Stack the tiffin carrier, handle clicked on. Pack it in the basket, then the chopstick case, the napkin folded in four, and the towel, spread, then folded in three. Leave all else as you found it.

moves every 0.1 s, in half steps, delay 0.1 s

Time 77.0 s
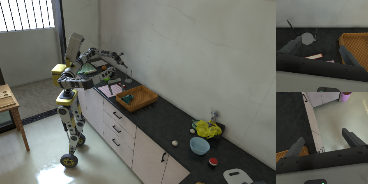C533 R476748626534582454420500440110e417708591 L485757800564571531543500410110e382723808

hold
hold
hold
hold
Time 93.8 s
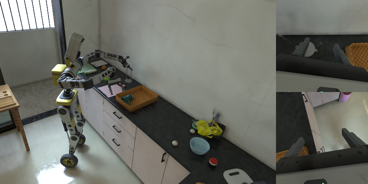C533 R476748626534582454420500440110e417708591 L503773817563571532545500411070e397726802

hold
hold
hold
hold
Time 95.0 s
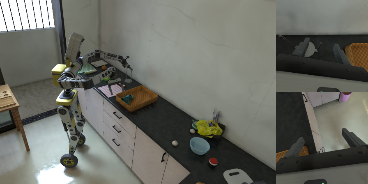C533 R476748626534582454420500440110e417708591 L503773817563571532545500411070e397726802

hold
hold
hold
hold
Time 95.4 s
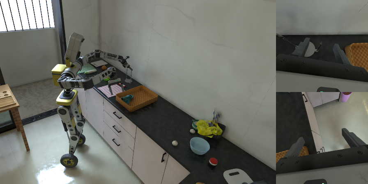C533 R476748626534582454420500440110e417708591 L503773817563571532545500411070e397726802

hold
hold
hold
hold
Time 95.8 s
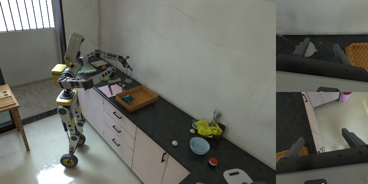C533 R476748626534582454420500440110e417708591 L503773817563571532545500411070e397726802

hold
hold
hold
hold
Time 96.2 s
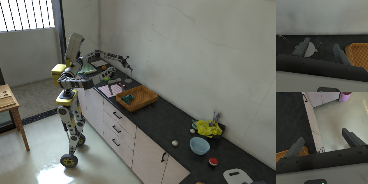C533 R476748626534582454420500440110e417708591 L503773817563571532545500411070e397726802

hold
hold
hold
hold
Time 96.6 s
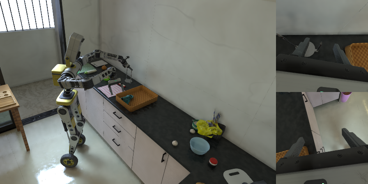C533 R476748626534582454420500440110e417708591 L503773817563571532545500411070e397726802

hold
hold
hold
hold
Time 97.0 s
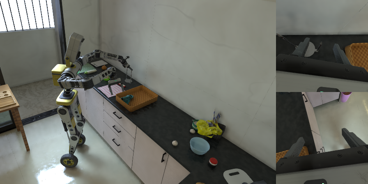C533 R476748626534582454420500440110e417708591 L503773817563571532545500411070e397726802

hold
hold
hold
hold
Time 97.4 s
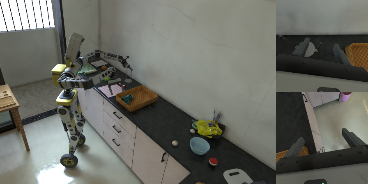C533 R476748626534582454420500440110e417708591 L503773817563571532545500411070e397726802

hold
hold
hold
L517508508500498500464
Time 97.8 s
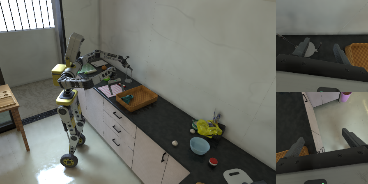C533 R476748626534582454420500440110e417708591 L503773817563571532545500411070e397726802

L530518515
L527534513500498500500
L513544507
L504550502e511512491
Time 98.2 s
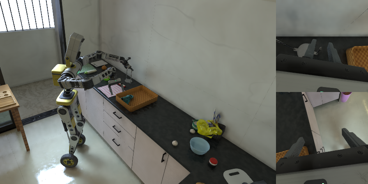C533 R476748626534582454420500440110e417708591 L508780819563571533546500411034e403729798

L500552500e511510493
L500546500
L500540500
L500524500
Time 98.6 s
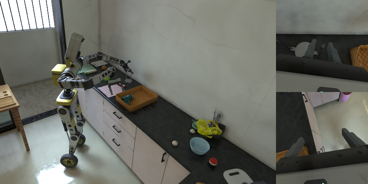C533 R476748626534582454420500440110e417708591 L508789820563570533546500411034e404731797

hold
hold
hold
hold
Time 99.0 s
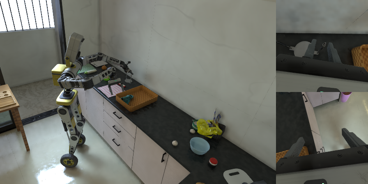C533 R476748626534582454420500440110e417708591 L508791819563570533546500411034e405732797

hold
hold
hold
hold
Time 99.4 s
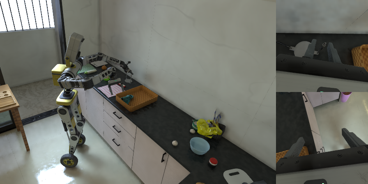C533 R476748626534582454420500440110e417708591 L508791819563570533546500411034e405732797

hold
hold
hold
hold
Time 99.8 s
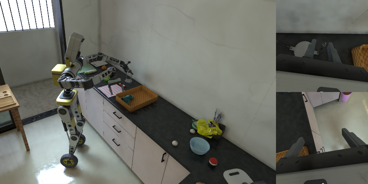C533 R476748626534582454420500440110e417708591 L508791820563570533546500411034e405732797

hold
hold
hold
hold
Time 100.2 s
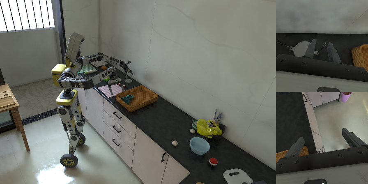C533 R476748626534582454420500440110e417708591 L508791820563570533546500411034e405732797

hold
hold
hold
hold
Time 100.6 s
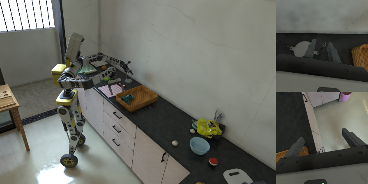C533 R476748626534582454420500440110e417708591 L508791820563570533546500411034e405732797

hold
hold
hold
hold
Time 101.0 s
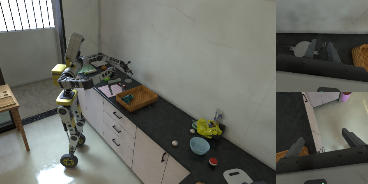C533 R476748626534582454420500440110e417708591 L508791820563570533546500411034e405732797

hold
hold
hold
hold
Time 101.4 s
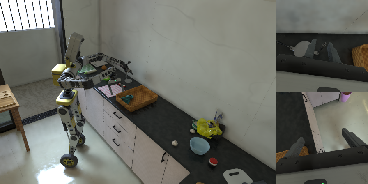C533 R476748626534582454420500440110e417708591 L508791819563570533546500411034e405732797

hold
hold
hold
hold
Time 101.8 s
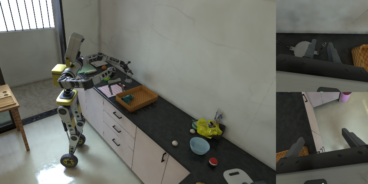C533 R476748626534582454420500440110e417708591 L508791819563570533546500411034e405732797

hold
hold
hold
hold
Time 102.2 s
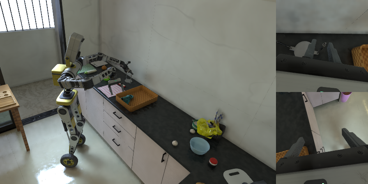C533 R476748626534582454420500440110e417708591 L508791819563570533546500411034e405732797

hold
hold
hold
hold
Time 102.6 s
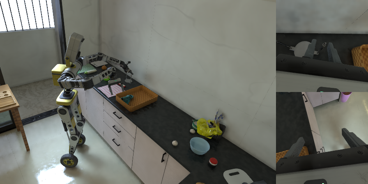C533 R476748626534582454420500440110e417708591 L508791820563570533546500411034e405732797

hold
hold
hold
hold
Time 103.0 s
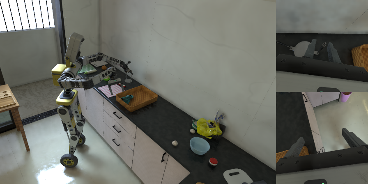C533 R476748626534582454420500440110e417708591 L508791820563570533546500411034e405732797

hold
hold
hold
hold
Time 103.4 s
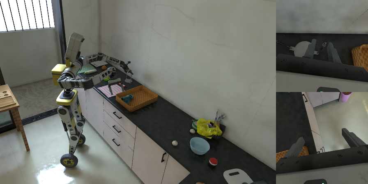C533 R476748626534582454420500440110e417708591 L508791820563570533546500411034e405732797

hold
hold
hold
hold
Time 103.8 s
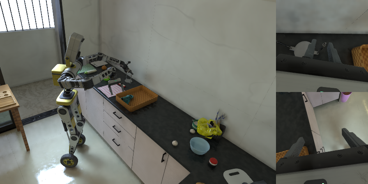C533 R476748626534582454420500440110e417708591 L508791820563570533546500411034e405732797

hold
hold
hold
hold
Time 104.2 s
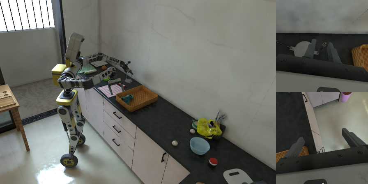C533 R476748626534582454420500440110e417708591 L508791820563570533546500411034e405732797

hold
L500500500500500500466
hold
hold
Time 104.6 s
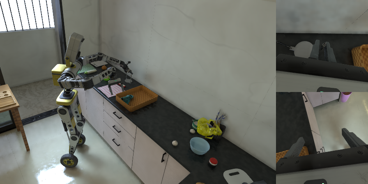C533 R476748626534582454420500440110e417708591 L508791819563570533546500411006e405732797

hold
hold
hold
hold
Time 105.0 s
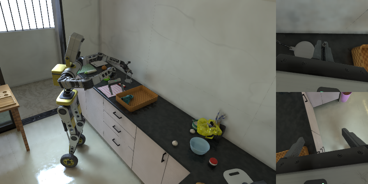C533 R476748626534582454420500440110e417708591 L508791819563570533546500411006e405732797

hold
hold
L500494500
L498484500
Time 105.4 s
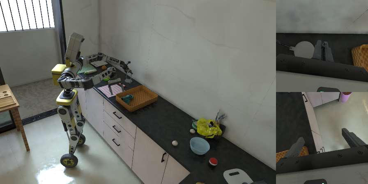C533 R476748626534582454420500440110e417708591 L508791819563571533546500411006e405732797

L500466498
L500452498
L500436498
L500424500
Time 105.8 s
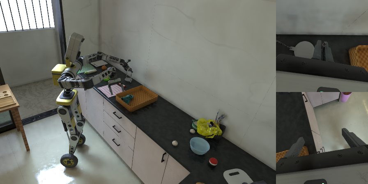C533 R476748626534582454420500440110e417708591 L508784819563571532546500411006e403730798

L498414496
L495408489500498500500
L485418468500496500500e483466506
L472436445502494500500e479468510
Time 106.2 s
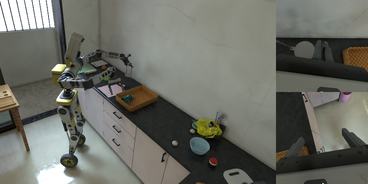C533 R476748626534582454420500440110e417708591 L507765817562571533547499412006e401724799

L461458429502490500500e479476510
L459474419500490498500
L459484415500490500500
L457486415500488500500
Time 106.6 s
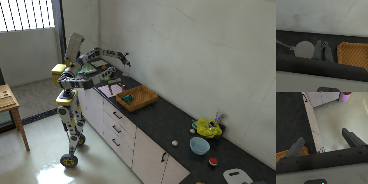C533 R476748626534582454420500440110e417708592 L499757802560571537553499415006e397719801

L457486413502488500500
L457486413502490500500
L457486413500490500500e518480484
L457486413500488500500e523474478
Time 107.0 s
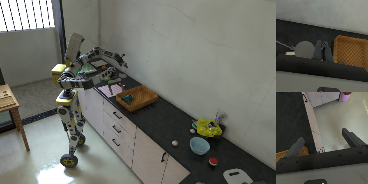C533 R476748626534582454420500440110e417708592 L489753783556571542560500420006e398717800

L455488413502488500500
L455486413502488500500
L457486415500490500500
L459488417500490500500
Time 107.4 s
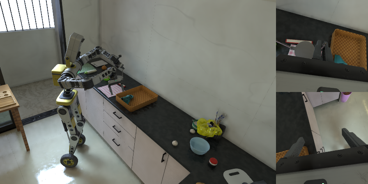C533 R476748626534582454420500440110e417708592 L480750765553571547567500426006e403712794

L464490426500490502500e535474458
L469492436502492502500
L475492451502494500500
L480494462500496500500e515482473
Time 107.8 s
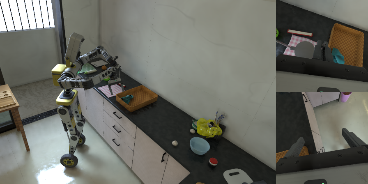C533 R476748626534582454420500440110e417708592 L472748750549571551572500431006e410707786

L488496477e508482481
L495498489502498500500e503488490
hold
hold
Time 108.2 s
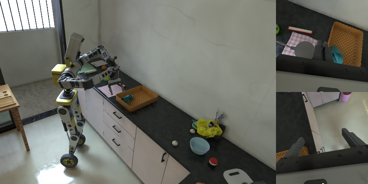C533 R476748626534582454420500440110e417708592 L470748745548571552573499432006e412704782

hold
hold
hold
L500498500502500502500 B501500497
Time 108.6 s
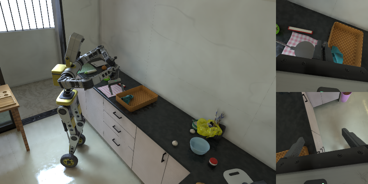C533 R476748626534582454420500440110e417708591 L470748745548571552573499432006e412704782

B502500489
B505500479
B508500470
B510500462
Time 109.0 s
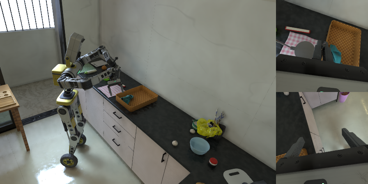C533 R475748620532582453417500444110e415708589 L474747740550571550570500429006e417704780

R500500498 L500500498 B512499453
R498500498 B513499446
R498500496 L500498496 B515499439
B517499434
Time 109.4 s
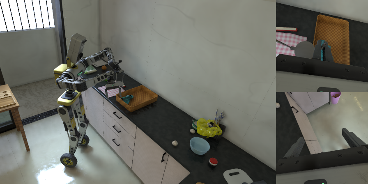C533 R470748601525582448410500457110e406708580 L487748719557571542559500419006e434704768

B518499429
B519499425
R498500498 B519499421
L498498498500502500500 B520498420
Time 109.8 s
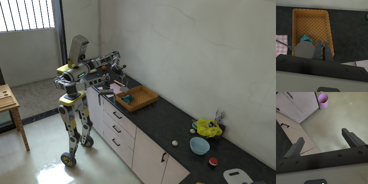C533 R454748571511582444402500481110e385708565 L500748681566571526537500407006e464704738

B520498419
L498498500 B520498420
L498498502502500500500 B520499422
B519499424
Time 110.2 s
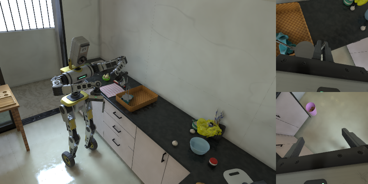C533 R435748548499582443400500502110e369708558 L504748646570571511516500401006e479704715

B518499428
B517499433
B515499438
B514499444
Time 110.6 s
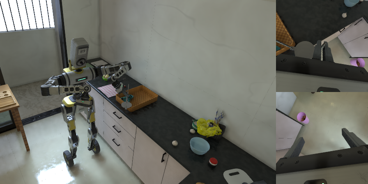C533 R412748531487582444403500524110e350708555 L500748612570571496494500400006e491704683

R500500502 L500498502 B512499452
B510500460
R502500502 B508500469
R502498502 L500498504 B506500478
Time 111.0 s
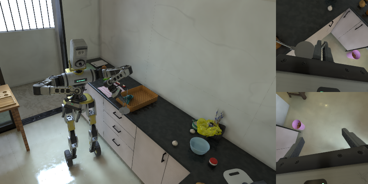C533 R395748523479582447407500537110e335708555 L494748590569571486480500402006e494704661

B503500487
R502500500 L502498504
R502498502 B503500500
L500498502 B509500503
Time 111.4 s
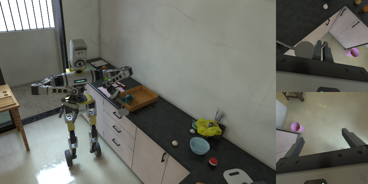C533 R391748521477582447408500540110e332708556 L492748586569571484477500403006e495704654

B515500504
B520500505
B525500507
B530500508
